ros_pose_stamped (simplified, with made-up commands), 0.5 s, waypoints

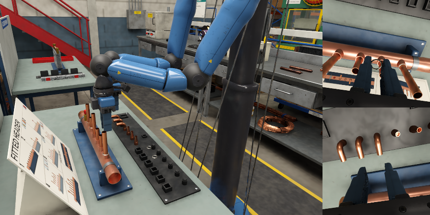R 460 -173 129, 0 -1 -100, -9 100 -1, 32. L 538 81 160, 0 0 -100, -9 100 1, 20. Base. Camera 647 860 555, -36 -85 -38, -93 38 2
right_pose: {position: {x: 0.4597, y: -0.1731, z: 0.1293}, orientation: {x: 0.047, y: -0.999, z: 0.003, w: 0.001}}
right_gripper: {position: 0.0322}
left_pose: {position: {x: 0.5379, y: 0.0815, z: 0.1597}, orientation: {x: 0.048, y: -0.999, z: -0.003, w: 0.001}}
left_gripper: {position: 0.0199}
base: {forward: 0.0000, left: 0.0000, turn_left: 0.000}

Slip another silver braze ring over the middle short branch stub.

right_pose: {position: {x: 0.4596, y: -0.1732, z: 0.1293}, orientation: {x: 0.050, y: -0.999, z: -0.002, w: 0.001}}
left_pose: {position: {x: 0.5689, y: 0.0483, z: 0.1568}, orientation: {x: 0.055, y: -0.999, z: -0.002, w: 0.001}}
left_gripper: {position: 0.0001}
base: {forward: 0.0003, left: -0.0002, turn_left: 0.000}
